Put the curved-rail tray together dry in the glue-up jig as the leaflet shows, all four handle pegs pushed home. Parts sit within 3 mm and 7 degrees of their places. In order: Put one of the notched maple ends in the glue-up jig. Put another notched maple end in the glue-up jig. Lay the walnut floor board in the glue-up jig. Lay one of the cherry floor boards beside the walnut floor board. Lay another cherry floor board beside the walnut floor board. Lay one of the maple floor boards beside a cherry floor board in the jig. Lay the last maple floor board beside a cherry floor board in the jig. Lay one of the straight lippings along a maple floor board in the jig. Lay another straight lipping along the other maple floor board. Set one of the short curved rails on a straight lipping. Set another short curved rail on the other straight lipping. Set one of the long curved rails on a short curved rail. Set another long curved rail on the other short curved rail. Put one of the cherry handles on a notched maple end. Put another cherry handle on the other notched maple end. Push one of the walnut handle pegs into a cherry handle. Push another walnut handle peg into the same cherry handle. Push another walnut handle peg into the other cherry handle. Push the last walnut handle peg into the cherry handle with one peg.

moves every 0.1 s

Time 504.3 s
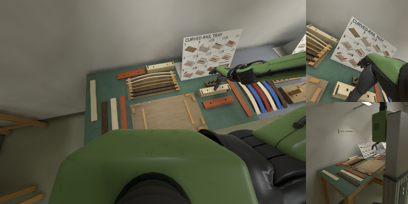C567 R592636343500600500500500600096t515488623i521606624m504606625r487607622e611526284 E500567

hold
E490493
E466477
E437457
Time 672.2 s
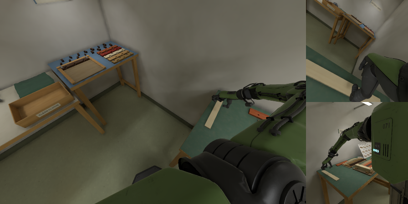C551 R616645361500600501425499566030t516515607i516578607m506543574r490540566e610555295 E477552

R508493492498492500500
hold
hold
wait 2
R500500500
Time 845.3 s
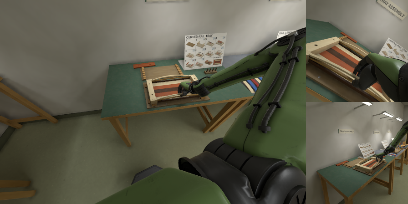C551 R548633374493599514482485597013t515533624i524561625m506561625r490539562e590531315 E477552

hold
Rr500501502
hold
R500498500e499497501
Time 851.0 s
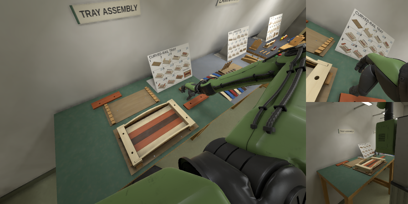C551 R559639376495599509470490595060t515510624i524584626m506585625r490540566e597538310 E477552

R534511505496489497500
R534507506496489497500
R534503506496490497500
R533500505496490497500
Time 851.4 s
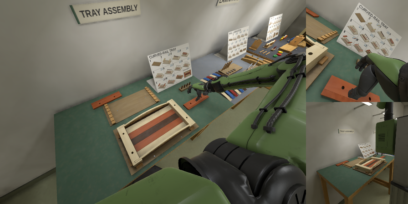C551 R574642378498600502455497589068t515505624i524588626m506588625r490540566e600541308 E477552

R531497504496490497500
R523496503497493498500
R514496502498496498500
R506498501
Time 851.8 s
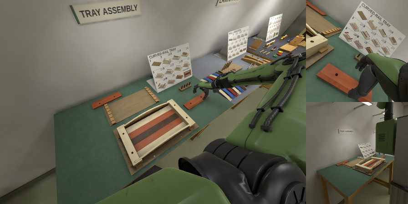C551 R585641379501600498445503584068t515505624i524588626m506588625r490540566e599542309 E477552

R502499501
hold
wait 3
R499499500
R498499500
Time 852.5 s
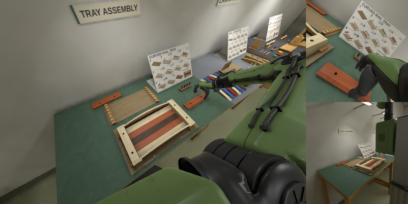C551 R585640379502600497445503584068t515505624i524588626m506588625r490540566e599542309 E477552

hold
hold
hold
R500502500
R500509499e501509499
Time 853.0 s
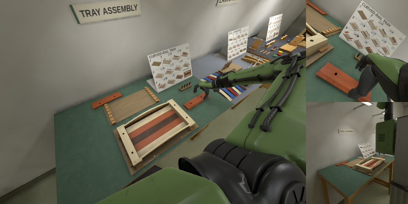C551 R585640379502600497445503584068t515505624i524588626m506588625r490540566e599542309 E477552

R500517499e501516499
R500521500e500521500
R500521501e500521500
R500515501e500517500
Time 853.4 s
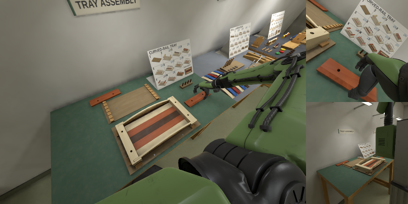C551 R585641379502600497445503584068t515505624i524588626m506588625r490540566e599541309 E477552

R500507501e500508500
R499501500
R499499499
hold
hold
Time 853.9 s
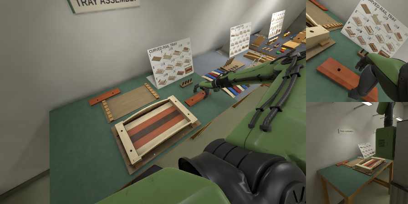C551 R585640379502600497445503584068t515505624i524588626m506588625r490540566e599542309 E477552

hold
R500505500e500505499
R500512500e500512500
R500516500e500517500
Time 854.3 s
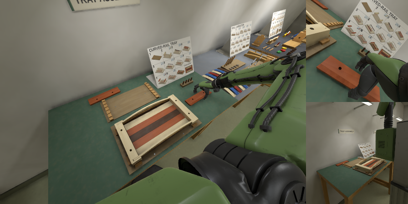C551 R585640379502600497445503584068t515505624i524588626m506588625r490540566e599541309 E477552

R500514500e500515500
R500507500e500508500
Re500502500
hold
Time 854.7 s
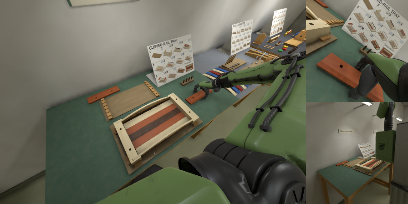C551 R585640379502600497445503584068t515505624i524588626m506588625r490540566e599542309 E477552

hold
hold
Rt500504500i500497500m500497500
Rt500506500i500496500m500495500
Ri500496500m500495500
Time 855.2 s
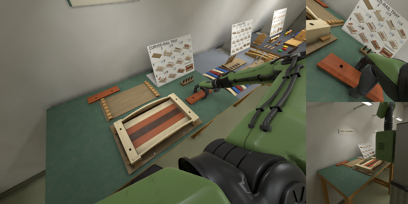C551 R585640379502600497445503584060t515509624i524585626m506584625r490540566e599542309 E477552

Rt500505500i500495500m500495500
Rt500504500i500495500m500495500
Rt500499500i500495500m500499500
Rt500503500i500499500m500499500
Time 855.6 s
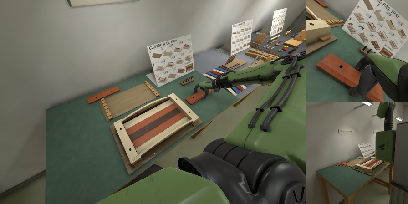C551 R585641379502600497445503584056t515510624i524581626m506582626r490540566e599542309 E477552

Rt501510499i499498499m500497499r500500498
Rt501516499i499496500m500494499r500500497
Ri499494500m500493499r500500497
Rt501515498i500491499m500491498r500500497
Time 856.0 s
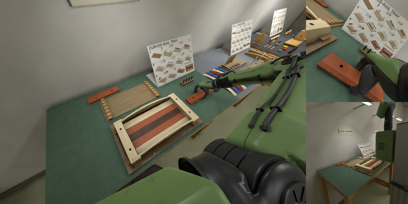C551 R585641379502600497445503584053t515513625i523582626m506582625r490540563e599542309 E477552

Rr500500497
Rt500514498r500500497
Ri499493500r500500497
hold
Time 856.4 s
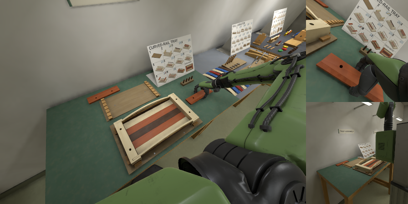C551 R585641379502600497445503584053t515512624i524581625m507581625r490540559e599542309 E477552

Rt501516498r500498499
hold
Rr500498500
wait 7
R499498500
R499493500e500494500
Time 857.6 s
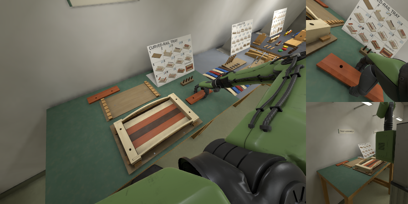C551 R585641379502600497445503584053t515513624i524581626m507581625r490538559e599542309 E477552

R499485500e500487500
R500478500e500480499
R500472499e501477499
R500470499e501477499
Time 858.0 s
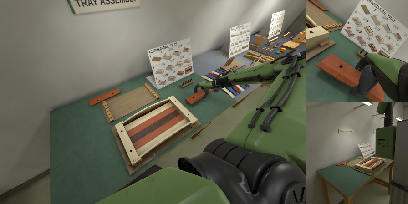C551 R585640380501600497445503583053t515513624i524581626m507581625r490538559e599542309 E477552

R500473499e500478499
R499475498e500478500
R499476497e500478500
R499475498e500478500
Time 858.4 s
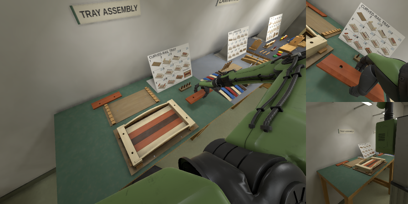C551 R585639380500600497445502583053t515513624i524581626m507581625r490538559e599542309 E477552

R500478498e500478500
R500485498e500482500
R499493498500500499500
hold
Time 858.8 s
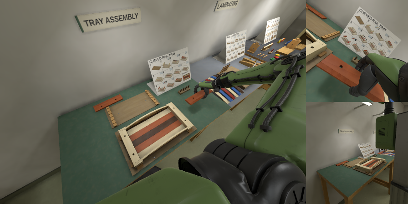C551 R585641379502600497445503583053t515513624i524581626m507581625r490538559e599542309 E477551

R500500501
hold
R500499500
R499499499500499500500
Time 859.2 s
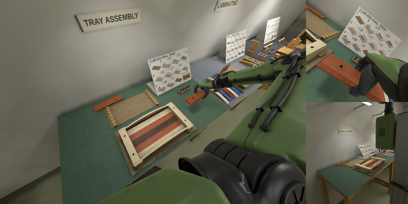C551 R585640379502600497445503583053t515513624i524581626m507581625r490538559e599542309 E477552

R495499496500495500500
R491499493500490500500
R487499490500486500500
R485499488500483500500
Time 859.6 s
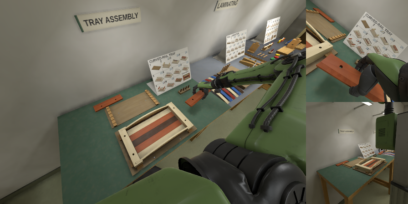C551 R582640377502600498434503575053t515513624i524581626m507581625r490538559e599542309 E477552

R484499487500483500500
R484499487499483500500
R485498487499483500500
R485498487500483500500
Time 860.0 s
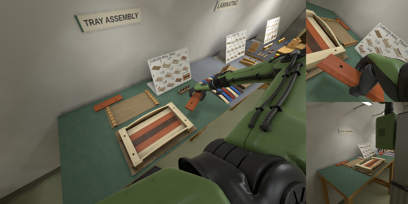C551 R575640371503600497417504556053t515513624i524581626m507581625r490538559e598541310 E477552

R485498487500483500500
R485498487499482500500
R485498488499483500500
R485499488499483501500
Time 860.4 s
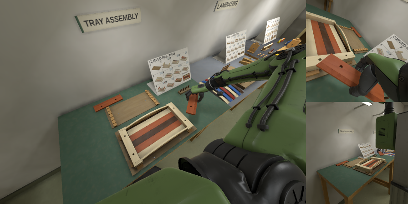C551 R569640366503600498406504533053t515513624i524581626m507581625r490538559e595539312 E477552

R485499488499483501500
R485499488500483500500
R484498487500483500500
R484499487499483500500
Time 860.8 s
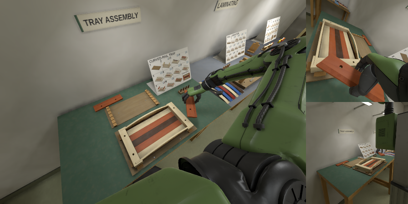C551 R562639361503600498400503507053t515513624i524581626m507581625r490538559e591537315 E477552

R485499487499483500500
R485499487500483500500
R485500488500483500500
R485500488500483500500
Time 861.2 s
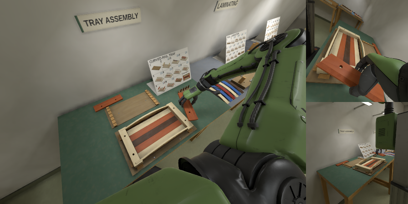C551 R556639356504600499401503485053t515513624i524581626m507581625r490538559e586535320 E477552

R485501487499483500500
R485501488499483500500
R485502488499483500500
R486502488499484501500
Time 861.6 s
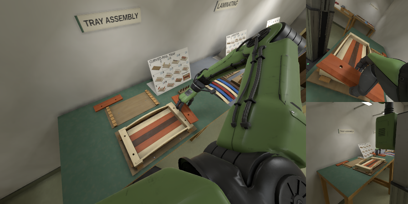C551 R549640350504600499410503457053t515513624i524581626m507581625r490538559e578533324 E477552

R489502491500488501500
R493501495500493500500
R497500497500497500500
R499499499500499500500
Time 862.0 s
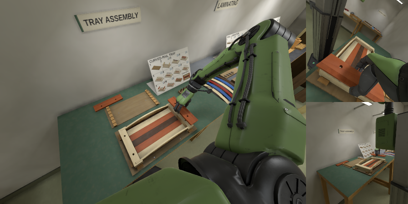C551 R546641347504600499416503446053t515513624i524581626m507581625r490538559e574532326 E477552

hold
hold
R500501500
R500506500e500505500
R500513500e500513500
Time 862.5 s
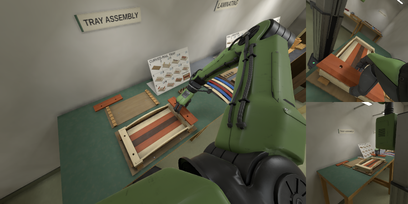C551 R546641347504600499416503446053t515513624i524581626m507581625r490538559e574532326 E477551

R500519500e500519500
R500520500e500520500
R499515500e500516500
R499507500
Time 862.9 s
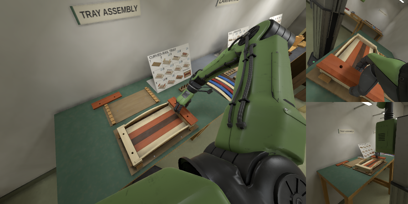C551 R546641347504600499416503446053t515513624i524581626m507581625r490538559e574533326 E477552

hold
hold
hold
hold
hold
